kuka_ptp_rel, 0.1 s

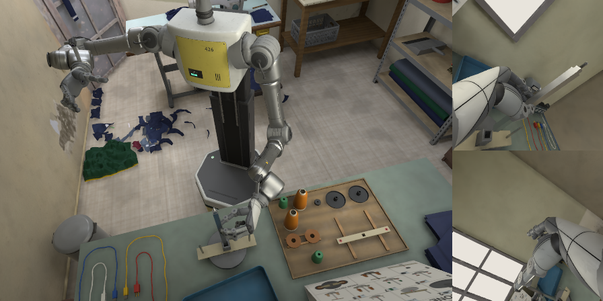R joints 26 79 -3 126 -104 22 -66, 533 -184 606, 23 97 8, 97 -22 -5, 104, tips 9 -10 133, 25 112 135, 7 113 135, -11 113 131. L joints 5 15 5 111 46 -35 59, 667 279 228, 55 -83 -12, -83 -55 -1, 11, tips 16 -37 133, 25 -64 135, 7 -64 135, -11 -47 60. Torso joints 824. Base. Camera 965 495 1104, -54 -29 -79, -37 92 -9

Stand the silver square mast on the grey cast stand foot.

R: PTP_REL {A1 -0.06, A2 0.04, A3 -0.03, A4 -0.06, A5 0.13, A6 -0.11, A7 -0.14}
L: PTP_REL {A1 -0.16, A2 0.15, A3 -0.33, A4 -0.73, A5 0.71, A6 0.84, A7 -0.80}
L: GRIP(0.0)
